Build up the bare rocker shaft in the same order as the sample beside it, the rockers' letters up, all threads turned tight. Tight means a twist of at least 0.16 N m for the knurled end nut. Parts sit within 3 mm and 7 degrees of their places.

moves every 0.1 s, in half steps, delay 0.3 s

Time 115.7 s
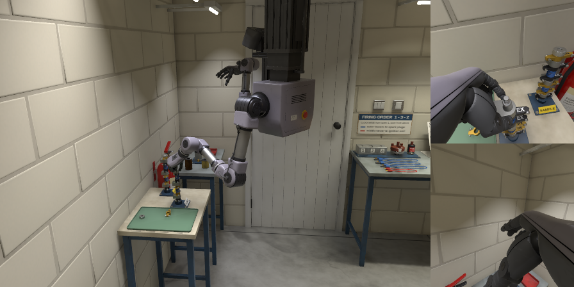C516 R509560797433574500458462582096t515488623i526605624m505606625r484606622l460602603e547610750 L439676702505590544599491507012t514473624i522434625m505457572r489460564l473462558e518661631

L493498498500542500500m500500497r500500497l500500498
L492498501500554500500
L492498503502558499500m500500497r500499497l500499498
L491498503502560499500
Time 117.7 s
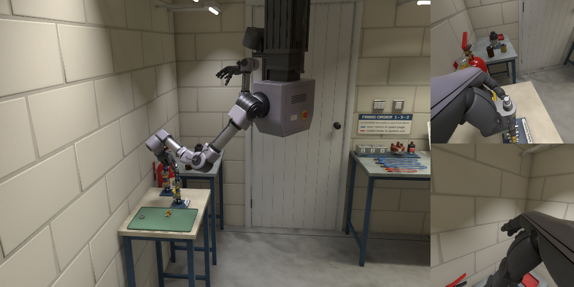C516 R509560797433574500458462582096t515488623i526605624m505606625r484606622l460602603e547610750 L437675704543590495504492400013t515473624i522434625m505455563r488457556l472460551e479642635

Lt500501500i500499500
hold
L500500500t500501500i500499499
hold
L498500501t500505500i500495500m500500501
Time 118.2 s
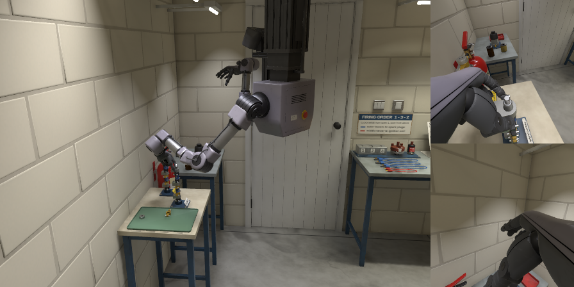C516 R509560797433574500458462582096t515488623i526605624m505606625r484606622l460602603e547610750 L437676704543590495505492400016t515475624i522432626m505455563r488457556l472460551e479642636

L494498500500498500500t500508500i501492500m500501505r500502505l500501504
L480490503499492498500t500509500i501491500m500502507r500501505l501503505
L464486499499484498500m500502508r500501505l501502506
L449492487500474500500i500497500m500500506r500501505l500501504
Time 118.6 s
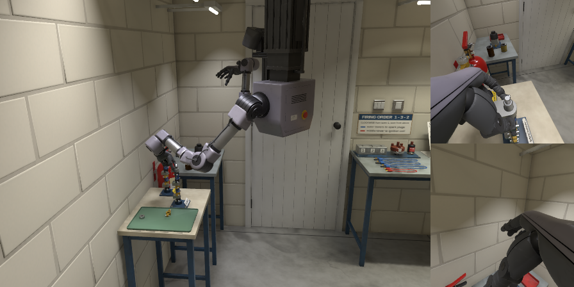C516 R509560797433574500458462582096t515488623i526605624m505606625r484606622l460602603e547610750 L436676705543590495505492400020t515478624i523429625m505455563r488457556l472460551e479642636

L450508470500464500500m500499504r500501505l500500503
L465530451500456500500t500501500l500500502
L484548438500450500500i500499500
L497562427500448500500m500500501l500500501
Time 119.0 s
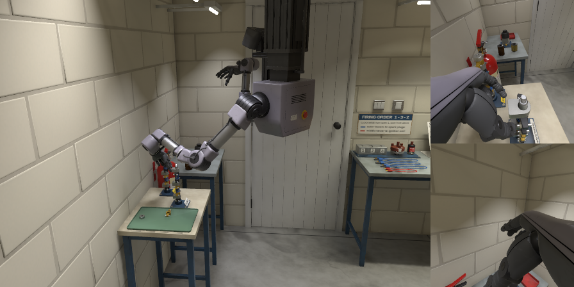C516 R509560797433574500458462582096t515488623i526605624m505606625r484606622l460602603e547610750 L428674703544590501519492402031t515485624i523422625m505457572r489460563l473462558e477640635

L501570422500448500500
L504572423502448499500
L504574431502448499500
L505566446500450500500
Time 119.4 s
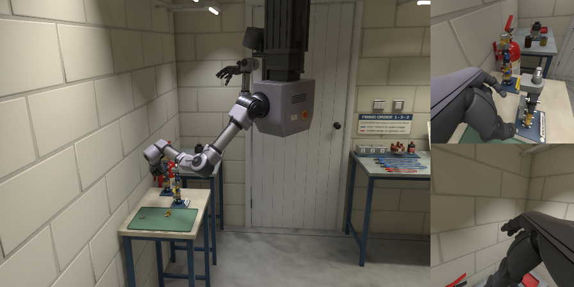C516 R509560797433574500458462582096t515488623i526605624m505606625r484606622l460602603e547610750 L425687689541589518556491418032t515486624i523421625m505456574r489460566l473462559e483639610

L506558460500450500500
L506554468502450499500
L508554472502450499500
L509556476501450502500
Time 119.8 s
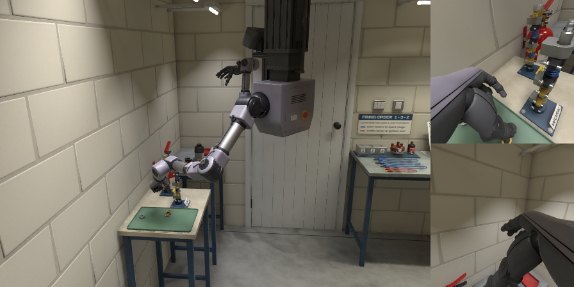C516 R509560797433574500458462582096t515488623i526605624m505606625r484606622l460602603e547610750 L425699677533589531580491440032t515486624i523421625m505456574r489460566l473462560e490638599

L510558480501448502500
L511558482500446500500
L509558482500448500500
L508548487500458500500
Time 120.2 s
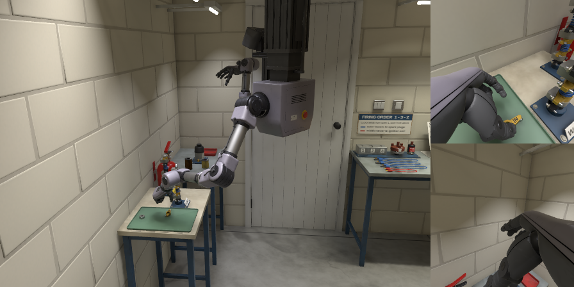C516 R509560797433574500458462582096t515488623i526605624m505606625r484606622l460602603e547610750 L426711672520589542596491473032t515486624i523421625m505456574r489460566l473462560e502644597

L508536491500468500500
L503520497500480500500
hold
hold
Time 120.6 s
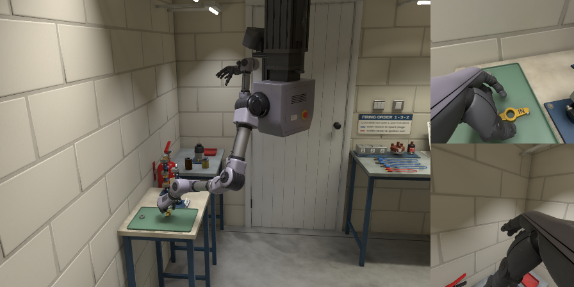C516 R509560797433574500458462582096t515488623i526605624m505606625r484606622l460602603e547610750 L428721669505588547599491506032t515486624i523421625m505456574r489460566l473462560e514652603

hold
L502516506t500498500i500501500
L502530512t500495500i499505500
L502528512t500491500i499508500
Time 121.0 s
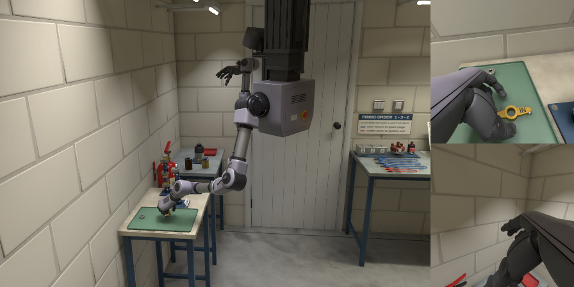C516 R509560797433574500458462582096t515488623i526605624m505606625r484606622l460602603e547610750 L428723668503588547599491512032t515486624i523421625m505456574r489460566l473462560e517654605

L499514504t500489500i499510500
Lt500489500i499511500
Lt500499500i500501500
Lt501494498i500507498m500500499r500500499l500500499
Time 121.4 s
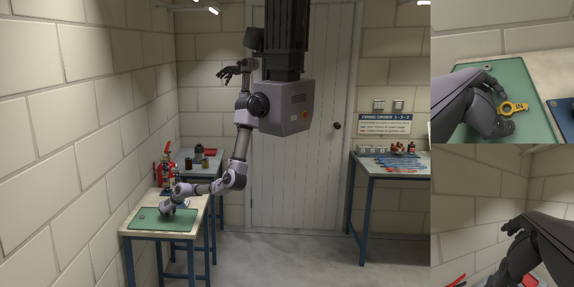C516 R509560797433574500458462582096t515488623i526605624m505606625r484606622l460602603e547610750 L428728670503588547599491512023t515480624i523427625m505456574r489460566l473462560e517656609

Lt501487496i499513496m500500497r500500497l500500497
Lt502483495i499517495
L500496500m500500497r500500497
L501478502m500500497r500500497l500500498
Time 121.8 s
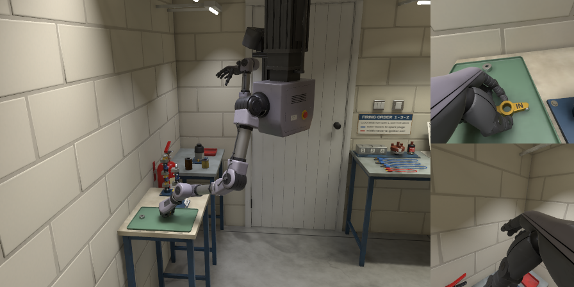C516 R509560797433574500458462582096t515488623i526605624m505606625r484606622l460602603e547610750 L428728670503588547599491512012t515473624i522434625m505456574r489460565l473462559e517656610

L499454503m500500497l500500498
L492424509500502500500m500500497r500500497l500500498
L488406515m500500497r500499497l500500498
L484396520500504500500
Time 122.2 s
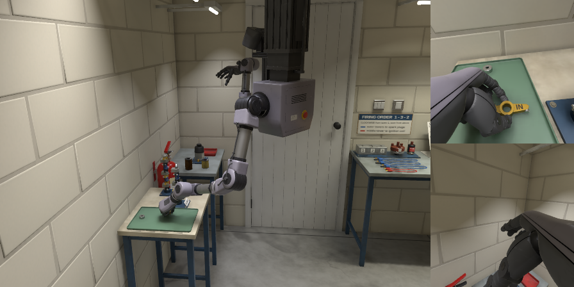C516 R509560797433574500458462582096t515488623i526605624m505606625r484606622l460602603e547610750 L428723670503588547599491512010t514471623i522436625m505456569r489460561l473462555e517655607

L483396525m500500497r500499498l500499498
L483396525500504500500
L483396525
L481396525500504500500m500499498r500499499l500499499
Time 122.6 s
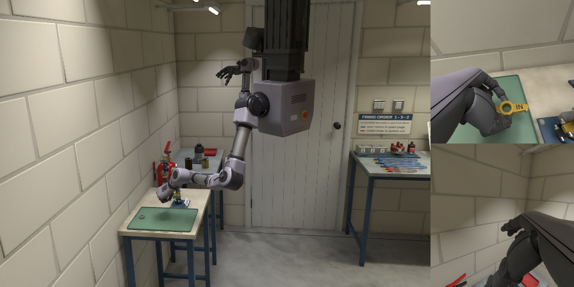C516 R509560797433574500458462582096t515488623i526605624m505606625r484606622l460602603e547610750 L426705674503588547599491510010t514471623i522436625m505456566r488459558l473462554e513651602

L482398527500504500500
L489400531500504500500
L500406538500504500500r500499499l500499499
L523424551
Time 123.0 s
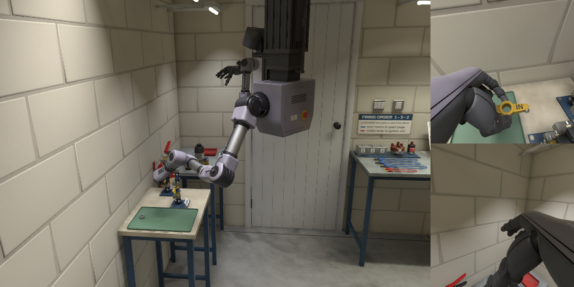C516 R509560797433574500458462582096t515488623i526605624m505606625r484606622l460602603e547610750 L422683679504589546599491508010t514471623i522436625m505455563r488458557l472461552e503645597

L545440565502502499500
L564468571
L570488570500502500500
L558500554
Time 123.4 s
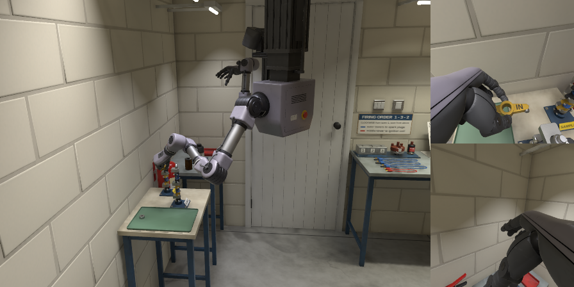C516 R509560797433574500458462582096t515488623i526605624m505606625r484606622l460602603e547610750 L424665688505589546599491506011t514471623i522436625m505455563r488457556l472460551e495643601

L542502539
L521500518t504486496i499515495
hold
hold
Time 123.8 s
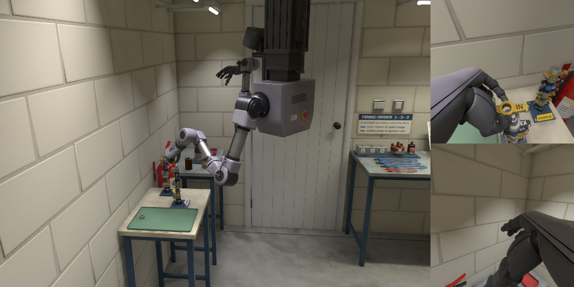C516 R509560797433574500458462582096t515488623i526605624m505606625r484606622l460602603e547610750 L437662701505588547600491505011t514471623i522436625m505455563r488457555l472460551e508658626

hold
L500510500499496498500
L500522500500492500500
L500528500
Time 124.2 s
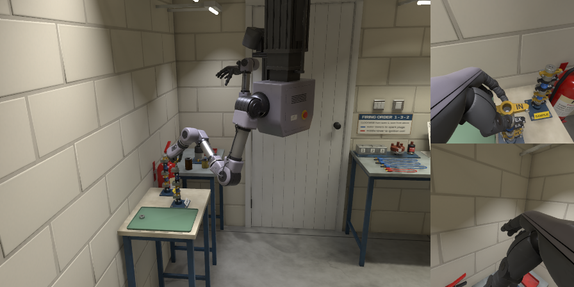C516 R509560797433574500458462582096t515488623i526605624m505606625r484606622l460602603e547610750 L439662702505588546600491505011t515471623i522436625m505455563r488457555l472460551e512660631

L500528500
L499528498
L500526500
L500516500
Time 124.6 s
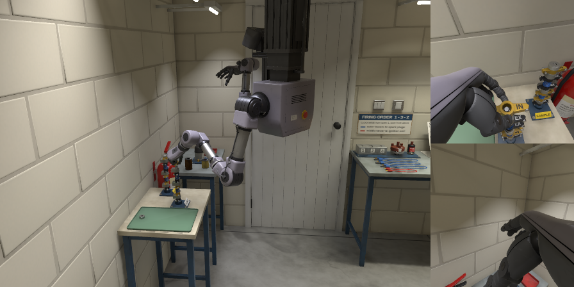C516 R509560797433574500458462582096t515488623i526605624m505606625r484606622l460602603e547610750 L439667702504588547599491508011t515471623i522436625m505455563r488457555l472460551e515660632

L500504500
hold
hold
L500502500t501492499i499507498
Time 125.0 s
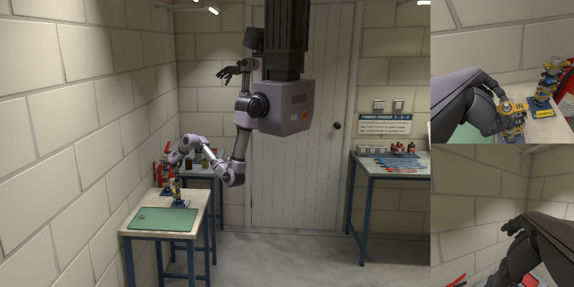C516 R509560797433574500458462582096t515488623i526605624m505606625r484606622l460602603e547610750 L439671702504588547599491508011t515472623i522436625m505455563r488457555l472460551e517661631

L500504500t501500500i500501500
Lt500501500i500499500
hold
Lt500500499i500499500
Lt500501500i500499500
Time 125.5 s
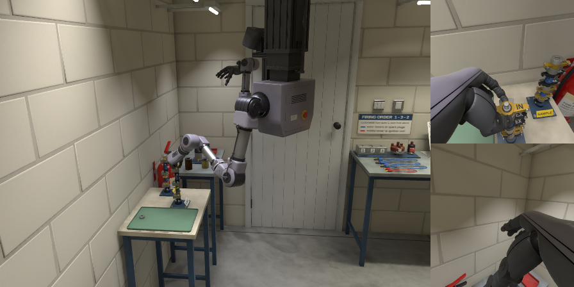C516 R509560797433574500458462582096t515488623i526605624m505606625r484606622l460602603e547610750 L439671702504588547599491508012t515473624i522435625m505455563r488457555l472460551e518661631

L499500498t500505500i500495500m500500501
L498498494t500509500i501490500m500501505r500502505l500501504
L497490478500502500500t500512501i501488501m500502507r500501505l501503505
L492486458m500502508r500501505l501502506
L477498438496502499500m500500506r500501505l500501504
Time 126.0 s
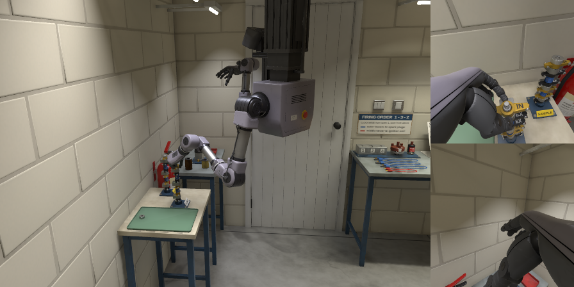C516 R509560797433574500458462582096t515488623i526605624m505606625r484606622l460602603e547610750 L439671702504588547599491508020t515478624i523429625m505455564r488457556l472460552e517661630

L462518430491500499500i500498500m500499504r500501505l500500503
L450542439485494501500r500501504l500500502
L444562451482490502500
L443572462481488500500m500500501r500501501
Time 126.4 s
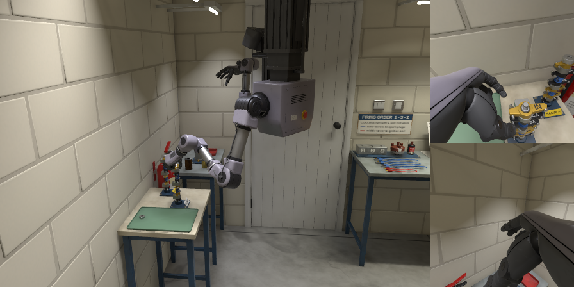C516 R509560797433574500458462582096t515488623i526605624m505606625r484606622l460602603e547610750 L436671692505589545599491507033t515487625i523421626m505457572r489459563l473462558e511657617

L441576463481488500500
L441576463480488503500
L444574464480488503500
L441576463479486501500
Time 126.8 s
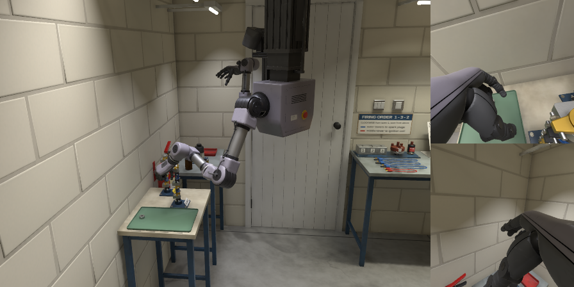C516 R509560797433574500458462582096t515488623i526605624m505606625r484606622l460602603e547610750 L424684681502594533599492515034t515487625i523420626m505456574r489460566l473462559e505652611

L442574465481486500500
L444574466481488500500
L444574466481488500500
L444574466481488500500
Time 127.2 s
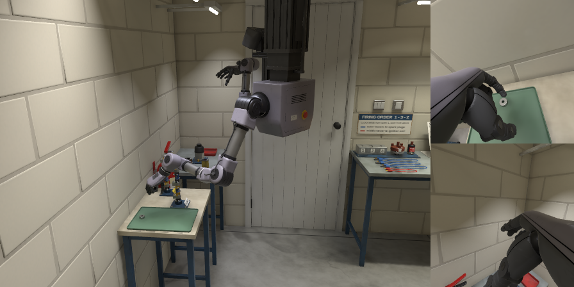C516 R509560797433574500458462582096t515488623i526605624m505606625r484606622l460602603e547610750 L411700673500598520597495525034t515487625i523420626m505456574r489460566l473462559e502654619

L445572468481488500500
L456556477485492499500
L472538486489494499500
L487520494
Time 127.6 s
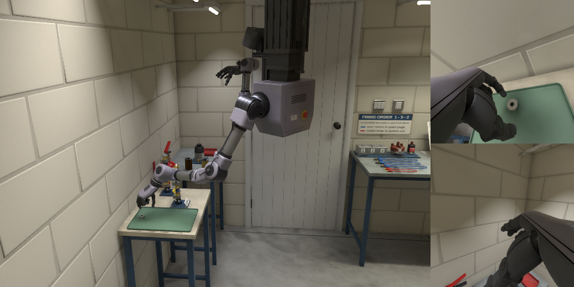C516 R509560797433574500458462582096t515488623i526605624m505606625r484606622l460602603e547610750 L399716664500600506594498534034t515487625i523420626m505456574r489460566l473462559e496653631

hold
hold
hold
L499516509t501497500i500504500
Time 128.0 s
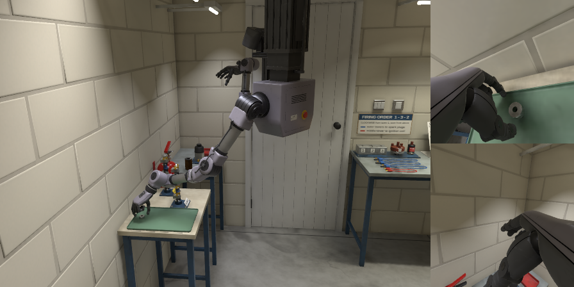C516 R509560797433574500458462582096t515488623i526605624m505606625r484606622l460602603e547610750 L394723661500600500593500537034t515487625i523420626m505456574r489460566l473462559e489650641

L497530516t500493500i499507500
L499524515t500490500i499510500
L499512509t500489500i499511500
Lt500490500i499506500
Lt500496500i499506500
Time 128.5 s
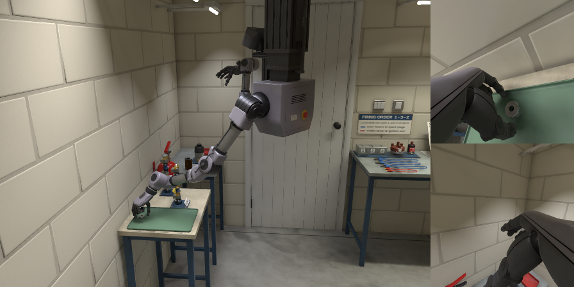C516 R509560797433574500458462582096t515488623i526605624m505606625r484606622l460602603e547610750 L393726662500600500593500537029t515485625i523423626m505456574r489460566l473462559e488649645

hold
L500500500t501495499i500508498m500500499
Lt501488497i499513496m500500497r500500497l500500498
L500496500t502485496i499514495
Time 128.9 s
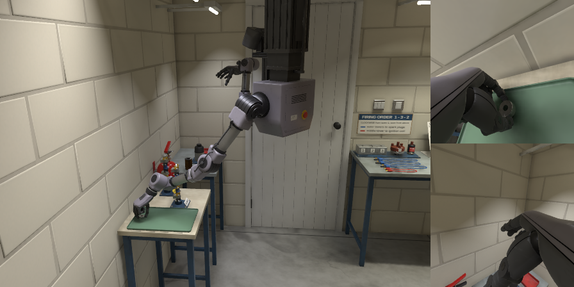C516 R509560797433574500458462582096t515488623i526605624m505606625r484606622l460602603e547610750 L393728664500600500593500537014t515474625i522432626m505456574r489460566l473462559e488648647

L500474500t502487496i499511496m500500497r500500497l500500497
L500448500t502487497i499513496m500500497r500500497
L506420506t502486497m500500497l500500498
L518404517t503483496i499517495m500500497r500500497l500500498
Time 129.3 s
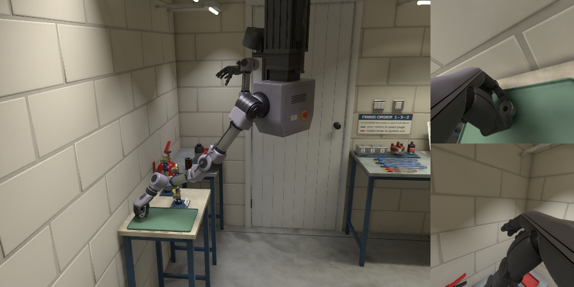C516 R509560797433574500458462582096t515488623i526605624m505606625r484606622l460602603e547610750 L393726664500600500593500537012t514473624i522435626m505456571r489460563l473462557e488649646

L533400529500498500500m500500497r500499497l500500498
L545406540499496498500t503486496i499515495m500500497l500499498
L554416549499494498500t503488497i499513496m500500497r500499497l500499498
L558418552t503491498i499510497m500500497r500499498l500499498
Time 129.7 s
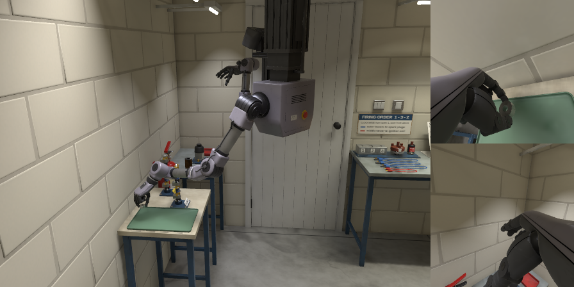C516 R509560797433574500458462582096t515488623i526605624m505606625r484606622l460602603e547610750 L396709666499600500593501537012t514473624i522435626m505456568r489460560l473462555e491651638

L560420554499494498500t503492499i499508498m500499498
L558420554499494498500t502493499i499507498r500499500l500499499
L559418556m500500501l500499500
L561420556500496500500t501493498i499506498r500500501
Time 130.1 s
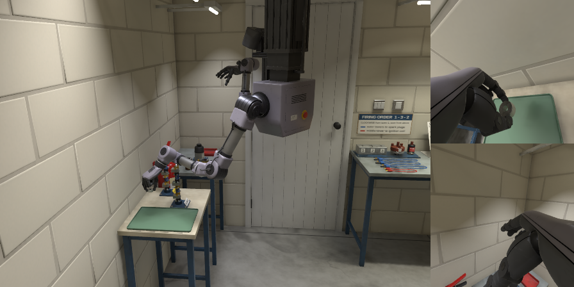C516 R509560797433574500458462582096t515488623i526605624m505606625r484606622l460602603e547610750 L407691676499600500591501540013t514474624i522435626m505456564r488459557l473461552e497654638

L561420556500494500500t501494499i499505499m500501502r500500502l500500502
L561422556499494498500m500500502l500501502
L566426554499494498500t502491498i499508498
L571436548499494498500t502492498l500500499
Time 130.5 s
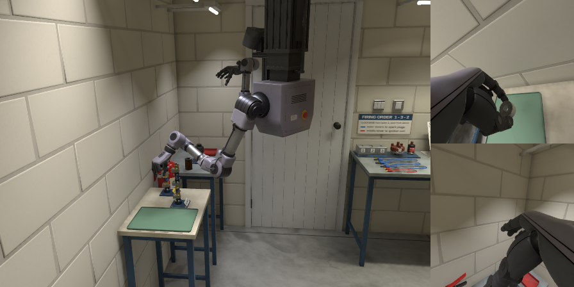C516 R509560797433574500458462582096t515488623i526605624m505606625r484606622l460602603e547610750 L420674687499600500590501544013t515474625i522435626m505456565r488458557l472460552e502656649

L565462535t501493499i499508498
L551486521499498498500t501494499i499507498l500500499
L530500509l500500501
Lt501494499i499506499r500501501
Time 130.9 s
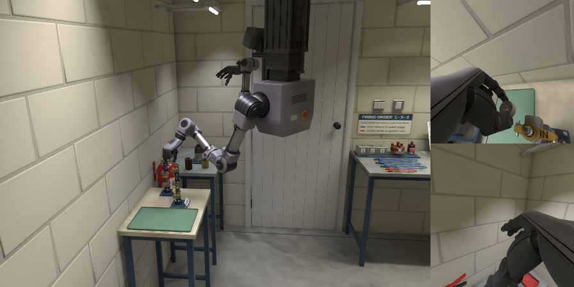C516 R509560797433574500458462582096t515488623i526605624m505606625r484606622l460602603e547610750 L434660697500600500588500548013t515474625i522435626m505456566r488458559l473461553e510655665

Lt501495499i499505499m500500501
Lr500501501l500501501
Lt501496499i499505498m500501502r500500501l500501501
Lt501497499i500504499m500501502r500500502l500501502
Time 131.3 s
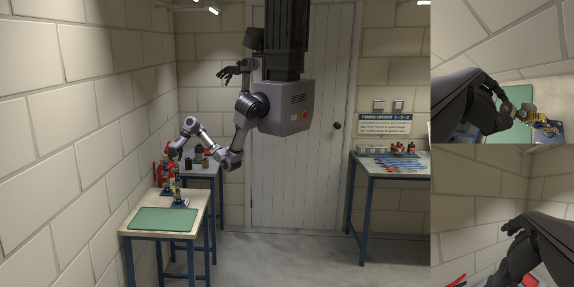C516 R509560797433574500458462582096t515488623i526605624m505606625r484606622l460602603e547610750 L439660699500600500588500548013t515474625i522435626m505456566r488459559l473461554e516655670

L498504507i500503499m500500503r500500502l500500502
L500512519t501493499i499505499m500500502
L500516525t501489498i499510497m500500499r500500499l500500499
L500518519t502487497i499513496m500500497r500500497l500500498
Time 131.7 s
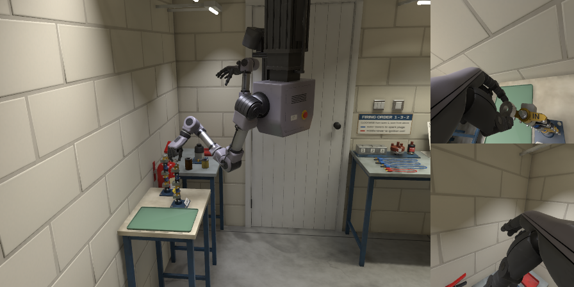C516 R509560797433574500458462582096t515488623i526605624m505606625r484606622l460602603e547610750 L439660699500600500588500548014t515475625i522435626m505457569r488459561l473462555e516655670

L501516508i499512496
L501516502t502490498i499511497m500500497r500499497l500499498
L500512500501502502500t502491498i499510497m500500497l500499498
L500508500501508502500m500500497r500499498l500499498
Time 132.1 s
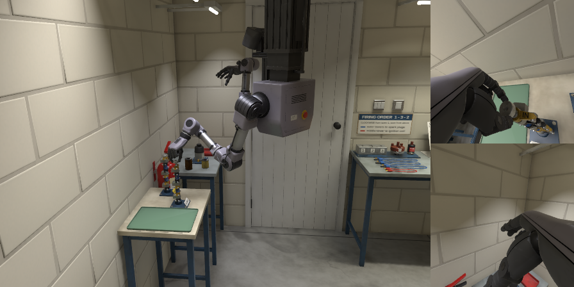C516 R509560797433574500458462582096t515488623i526605624m505606625r484606622l460602603e547610750 L439663703500600499588500548012t515473624i522435626m505456567r488459559l473462554e518655672

L498504501502522499500i499509497m500499498r500499498l500499498
L498502501502538499500
L498502501500550500500
L498502501500556500500t502487497i499510497
